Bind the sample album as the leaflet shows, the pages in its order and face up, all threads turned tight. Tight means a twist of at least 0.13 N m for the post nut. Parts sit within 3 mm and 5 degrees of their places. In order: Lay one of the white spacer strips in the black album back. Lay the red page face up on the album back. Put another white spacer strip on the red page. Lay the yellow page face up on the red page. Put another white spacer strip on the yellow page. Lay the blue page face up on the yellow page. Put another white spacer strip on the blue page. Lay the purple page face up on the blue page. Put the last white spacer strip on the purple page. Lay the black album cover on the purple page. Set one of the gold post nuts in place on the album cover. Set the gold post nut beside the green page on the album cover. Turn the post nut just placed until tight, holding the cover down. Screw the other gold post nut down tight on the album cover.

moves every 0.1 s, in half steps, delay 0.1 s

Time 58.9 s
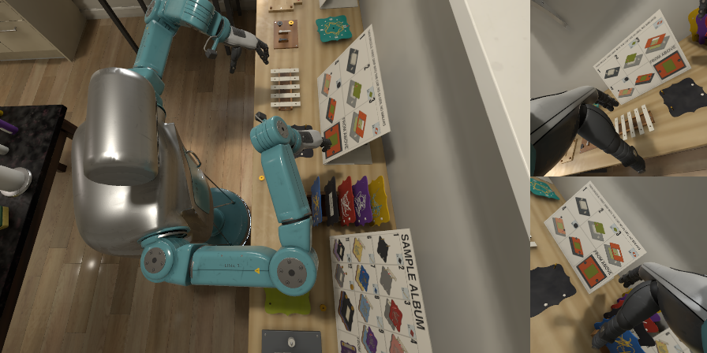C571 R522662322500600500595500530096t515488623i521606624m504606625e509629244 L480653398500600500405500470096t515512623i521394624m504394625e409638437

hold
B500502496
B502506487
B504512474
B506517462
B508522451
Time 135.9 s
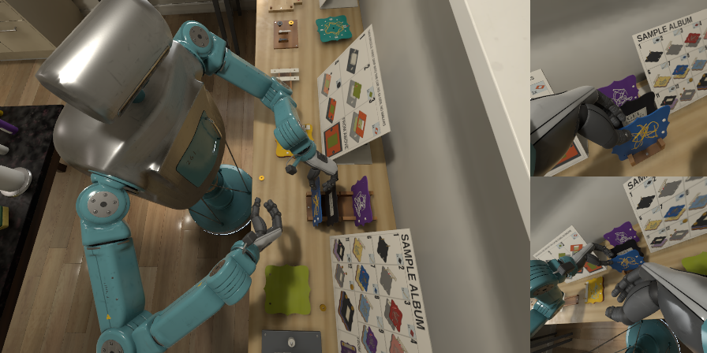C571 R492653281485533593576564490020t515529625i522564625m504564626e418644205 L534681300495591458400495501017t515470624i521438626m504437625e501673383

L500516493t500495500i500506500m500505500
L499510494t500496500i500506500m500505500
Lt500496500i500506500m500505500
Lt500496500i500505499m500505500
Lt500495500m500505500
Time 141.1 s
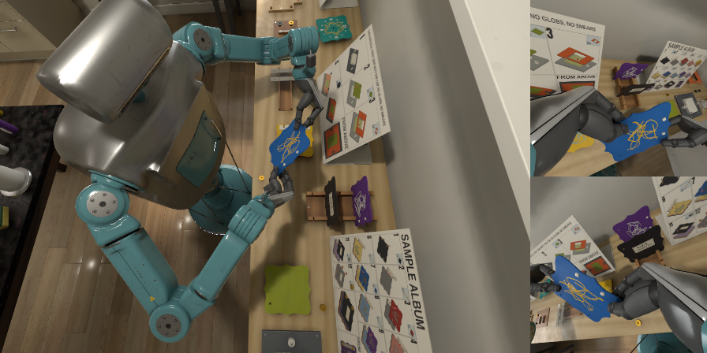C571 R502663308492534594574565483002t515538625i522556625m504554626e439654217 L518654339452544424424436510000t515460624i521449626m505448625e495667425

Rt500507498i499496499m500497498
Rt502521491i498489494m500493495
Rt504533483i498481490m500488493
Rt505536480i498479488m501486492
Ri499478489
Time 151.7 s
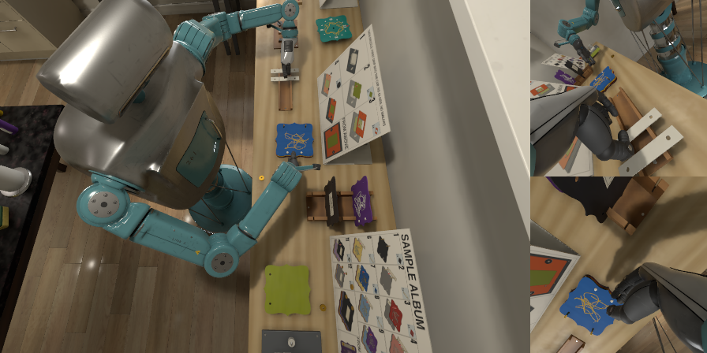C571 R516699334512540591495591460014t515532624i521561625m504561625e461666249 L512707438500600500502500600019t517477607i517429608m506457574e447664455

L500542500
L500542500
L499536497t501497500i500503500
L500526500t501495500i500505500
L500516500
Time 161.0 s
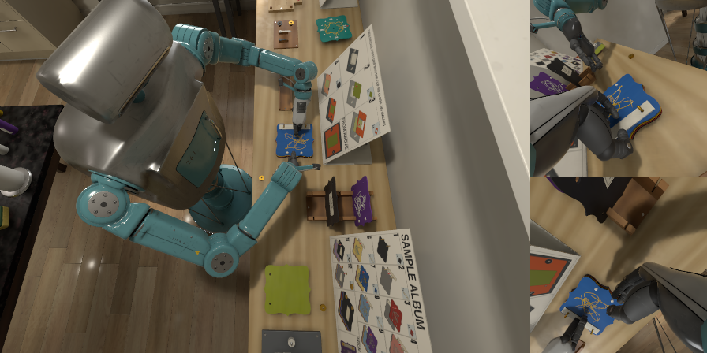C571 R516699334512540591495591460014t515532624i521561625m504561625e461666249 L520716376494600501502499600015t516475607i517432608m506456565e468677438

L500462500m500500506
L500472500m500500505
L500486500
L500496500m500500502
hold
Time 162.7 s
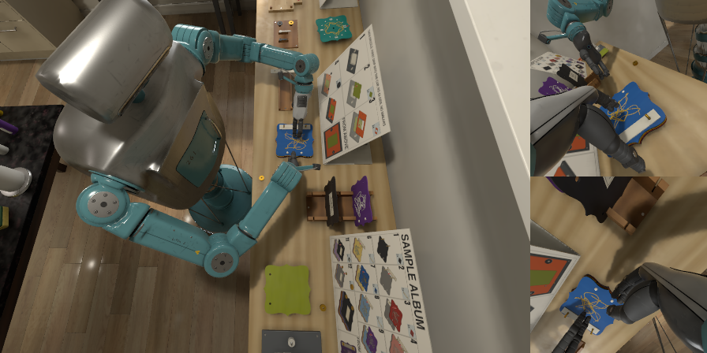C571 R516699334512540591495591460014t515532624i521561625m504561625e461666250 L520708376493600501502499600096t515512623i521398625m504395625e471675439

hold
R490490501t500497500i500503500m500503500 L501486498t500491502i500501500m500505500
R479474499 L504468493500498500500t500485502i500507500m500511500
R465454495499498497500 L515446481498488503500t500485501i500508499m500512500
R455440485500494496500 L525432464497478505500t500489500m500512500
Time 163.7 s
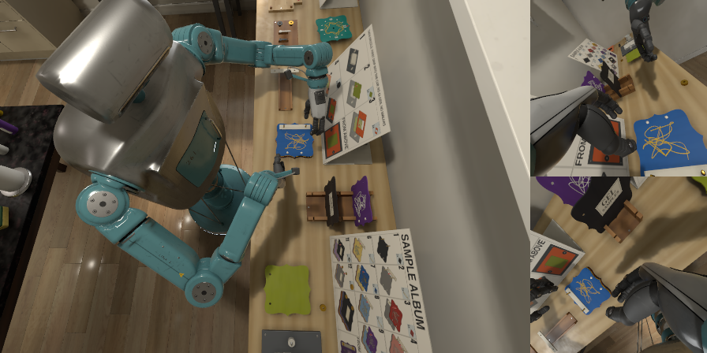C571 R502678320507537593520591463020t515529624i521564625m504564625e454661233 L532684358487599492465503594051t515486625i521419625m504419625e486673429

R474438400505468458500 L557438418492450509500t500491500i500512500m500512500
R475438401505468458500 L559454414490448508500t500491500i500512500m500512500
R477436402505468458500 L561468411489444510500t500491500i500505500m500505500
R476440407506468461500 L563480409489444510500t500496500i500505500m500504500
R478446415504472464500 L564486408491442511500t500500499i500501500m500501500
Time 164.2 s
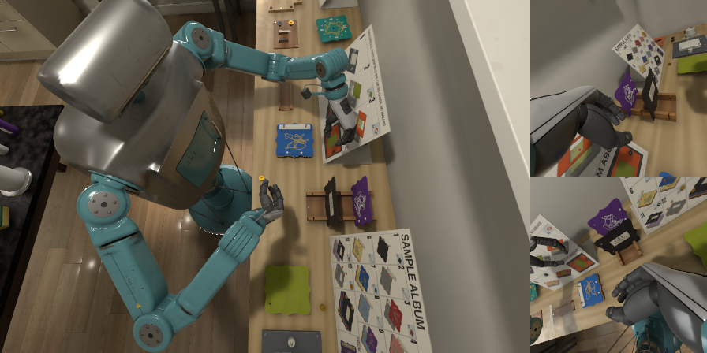C571 R495661294493533594561576478020t515529624i521564625m504564625e431653212 L548670335484596477426504567022t515472625i521434625m504435625e501670409

R484460435503480473500 L564490408491442511500t500497499i500504499m500503499
R491472459502486482500 L564490408491442511500t500498500i500501500m500501500
R496486481503492492500 L563492409492444509500t500497500i500502500m500501500
L558496413492446509500t501494498i500504499m500502499e514460419
L545504429493456507500t500500501i500499500m499500500e514460445
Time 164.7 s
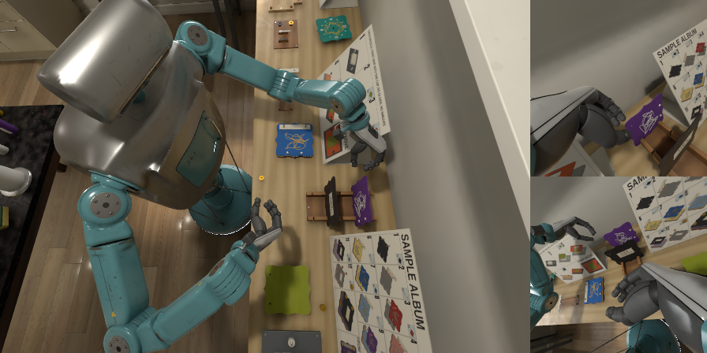C571 R492653281486532594576564490020t515529624i521564625m504564625e419648206 L565667310490592463402498522017t515469624i521438625m504437625e508664383

L534512450495468504500t500501500i500498500e510468466
L521520475497480501500t499503501m500499501e502488482
R500500500 L509518489
L501514498t500501500
hold
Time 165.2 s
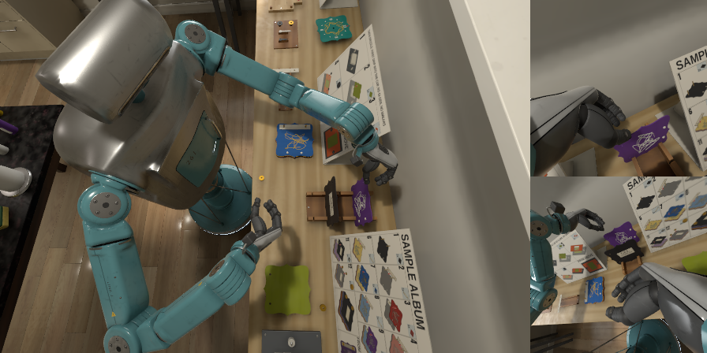C571 R491653281485532594576564490020t515529624i521564625m504564625e419648206 L572670301495591459400495501018t515469624i521436625m504437626e510657374

hold
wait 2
L500508500
L501518498
L501532498
L500544496499500502500
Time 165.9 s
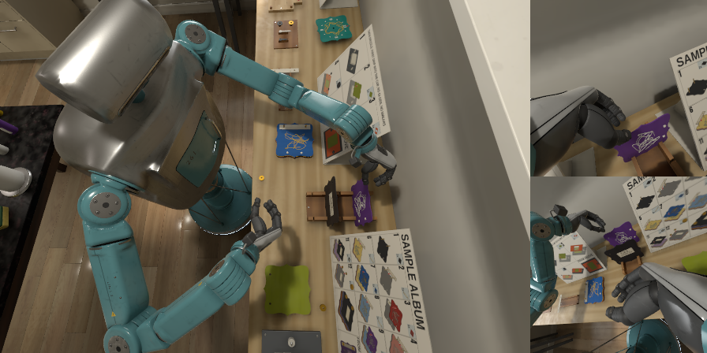C571 R492653281486532594576564490020t515529624i521564625m504564625e419648206 L572672301496591458400496501018t515470624i521436625m504437626e509658375

L500548493
L499546490t500498500i500502500m500503500
L498538489t500496500i500504500m500506500
L499528490t500496500
L500518493t500496500i500504500m500506499
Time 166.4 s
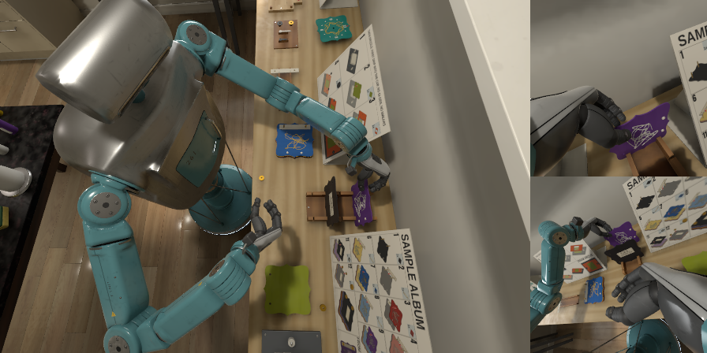C571 R492653281486532594576564490020t515529624i521564625m504564625e419648206 L572683299495591458400495501015t515468624i521438625m504439626e506663374

L499510494t500496500i500504500m500506499
Lt500496500i500504500m500505500
Lt500496500i500505500m500504500
Lt500496500i500505500m500503500
Lt500501500i500505500m500501500
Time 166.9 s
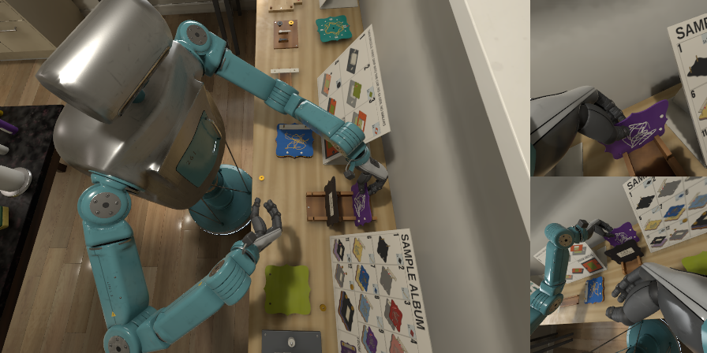C571 R492653281486532594576564490020t515529624i521564625m504564625e419648206 L571686297495591458400495501002t515463624i521444625m504447625e506663373

Lt500494498i500503499m500502499
Lt502480492i499511494m500507496
Lt504468484i498518490m501511494
Lt505466482i498520489m501512493
Lm501513493
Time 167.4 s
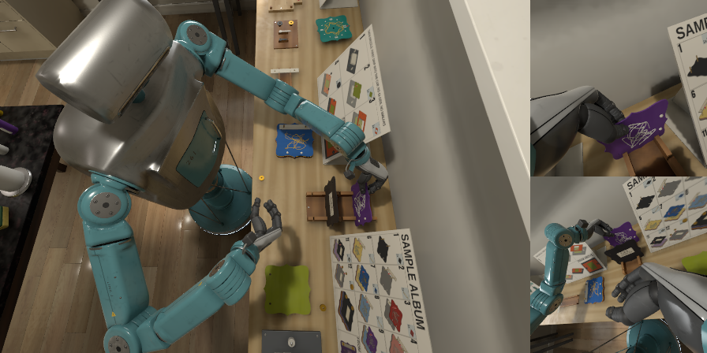C571 R492653281486532594576565490020t515529624i521564625m504564625e419648206 L571686298495591458400495501000t515460624i521449624m504448625e506663373

hold
hold
L500490500
L502476501
L503454499
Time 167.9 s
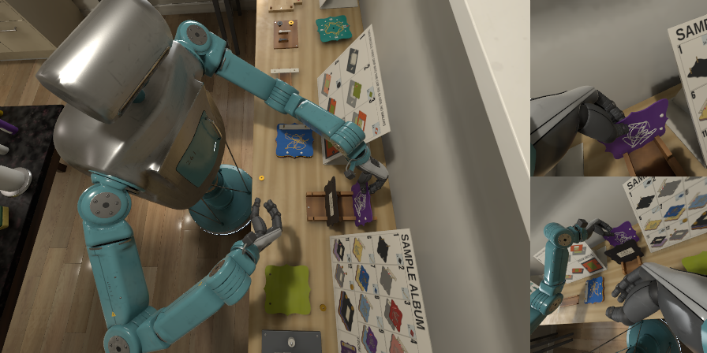C571 R492653281486532594576565490020t515529624i521564625m504564625e419648206 L571684298495591458400495501000t516459623i522449624m505448625e506663373

L503436499
L503414499
L503398499
L506384499e526430486
L502382501499500502500
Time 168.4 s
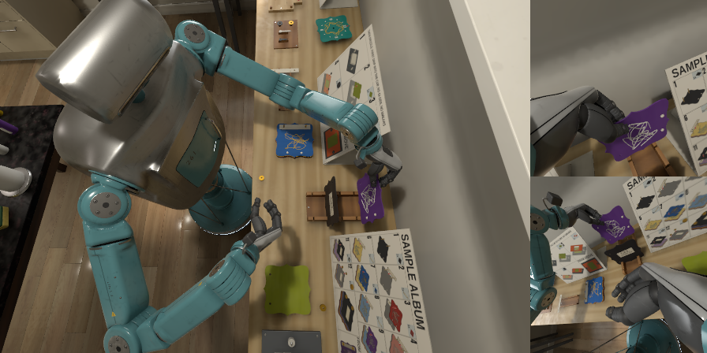C571 R492653281486532594576564490020t515529624i521564625m504564625e419648206 L572663298495591458400495501000t516459623i522449624m505448625e510654371

L489402514497500505500
R502502501 L471428527492498512500e519464526
R508504505 L449466546487498520500e517494563
R517506511 L430496562482498529500e507530575
R526508519 L414518571480496532500e492560573
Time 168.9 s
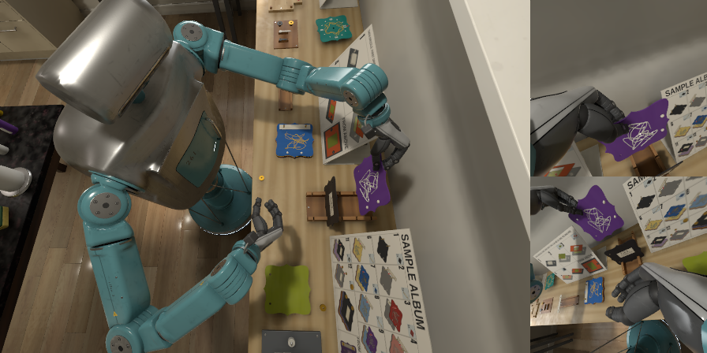C571 R493653282485532594576564490020t515529624i521564625m504564625e420649207 L564644304487586451401485501000t516459623i522449624m505448625e515643375

R535512523 L411524573478496534500e484564577
R540516526 L411526573478498534500e483548601
R540516526 L411526576479498536500e480530620
R539516525 L409528575479498536500e469528620
R535514523 L409526572479498536500e456530614
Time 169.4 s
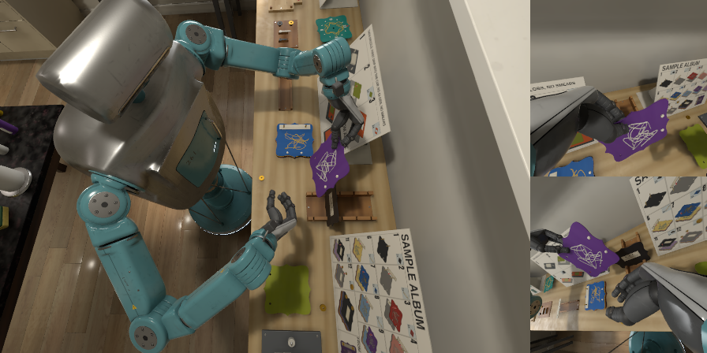C571 R502657288485532594576565490020t515529624i521564625m504564625e430652211 L540649323466568435410457503000t516459623i522449624m505448625e511656400

R527512517 L411526569478498534500e445536600
R519506512 L419524564481498530500
L438518548487498525500
R502500501 L459512531491500518500
L479506515
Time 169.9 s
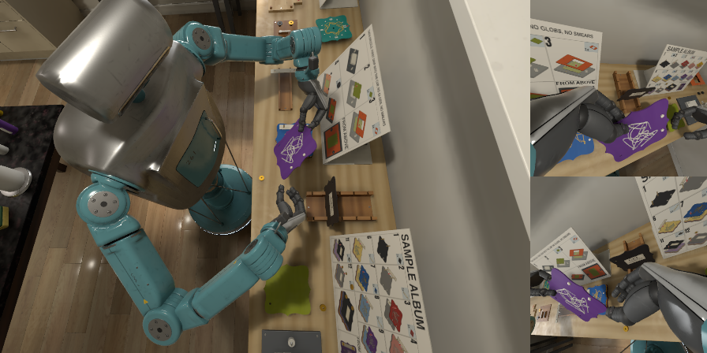C571 R507659292485532594576564490020t515529624i521564625m504564625e436654215 L520654338454546424422437509000t516459623i522449624m505448625e498664424

L492502505498500503500
hold
L500502500m500514492
hold
hold
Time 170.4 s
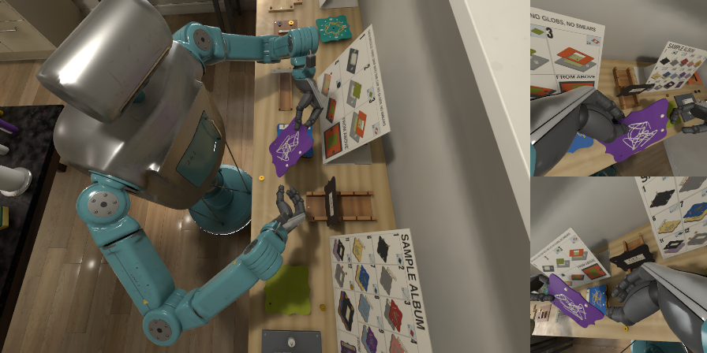C571 R507659291486532594576564490020t515529624i521564625m504564625e436654215 L518654339453544424424436510000t516459623i522449624m505449625e495666426

hold
R498502511
R495504523499500502500
R492506538498500503500
R492508547497502505500
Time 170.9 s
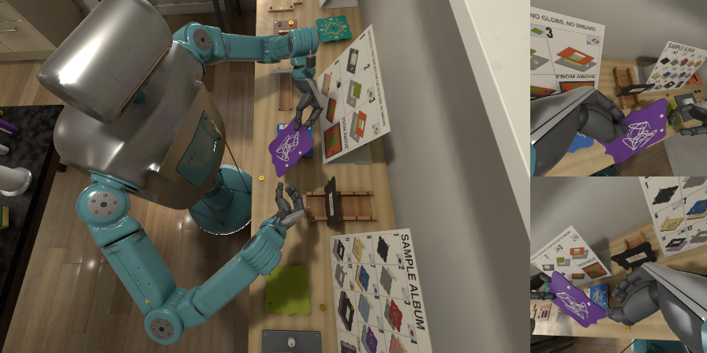C571 R507660295485532593575565489020t515529624i521564625m504564625e436655215 L518654339453544424424436510000t516459623i522449624m504449625e495666426

R490512548
R492512542499500502500t500503500i500498500m500497500
R493510533t500505500i500495500m500495500
R497508524
R498506515t500505500i500495500m500495500
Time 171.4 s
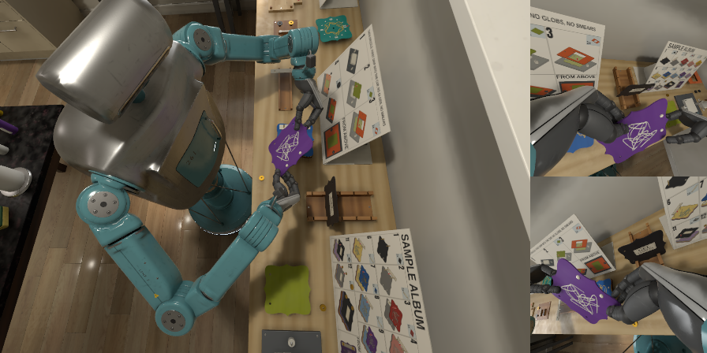C571 R505662305485533593574567488014t515533624i521561625m504561625e441656219 L518654339453544424424436510000t516459623i522449624m504449625e495666426

Rt500504500i500495500m500495500
Rt500504500i500495500m500495500
Rt500504500i500495500m500495500
Rt500504500i500494500m500495500
Rt500504500m500496500
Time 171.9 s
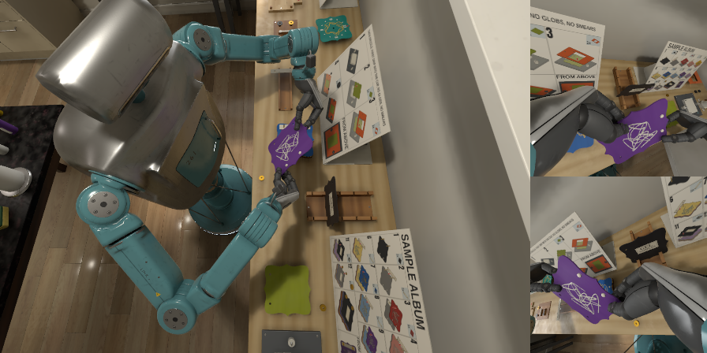C571 R504663307485533593574567488001t515538624i521554626m504554625e441657220 L518654339453544424424436510000t516459623i522449624m504449625e495666426

Rt501506498i500495498m500498499
Rt503520491i499488493m501494496
Rt504532483i498480489m501490494
Rt505534481i498478488m501489494
Ri498477488m501488494
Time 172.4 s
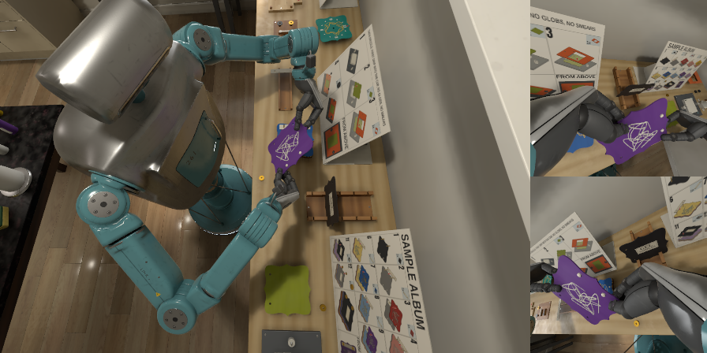C571 R504663307485533593574567488000t515541624i521552625m504552625e441657220 L518654339453544424424436510000t516459623i522449624m504449625e495666426

hold
Rt504532482m500488493
Lt502483493i498510496m501507496
Lt499500500i500501500m500501500
Lt500501500i500499500m500499500
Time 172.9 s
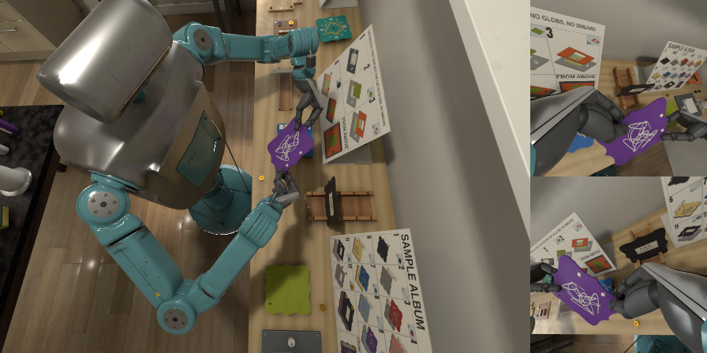C571 R504663307485533593574567488000t516541623i521552625m506552625e441657220 L518654339453544424424436510000t516460623i521448625m504449625e495666426

Lt500502500i501499500m500498500
Lt500501499i500498499m500498499
Lt500502500i500498500m500497500
Lt500509500i500490500m500490500
Lt500510501i500489501m500489501
Lt500507500i500492500m500491500
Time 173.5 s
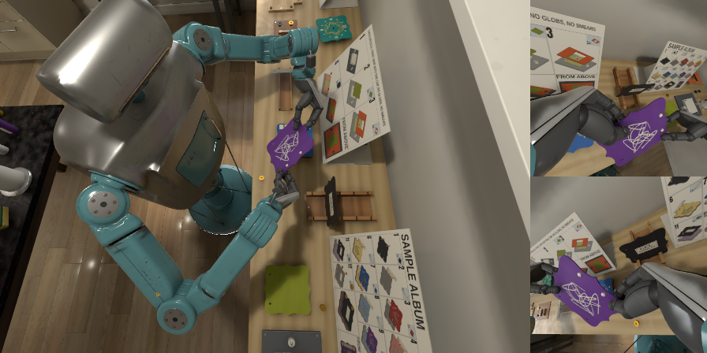C571 R504663307485533593574567488000t516541623i521552625m506552625e441657220 L518654339453544424424436510006t516465624i522443625m504444625e495666426

hold
Lt500501500i500499500
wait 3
L502500501
L502498504
L507494512
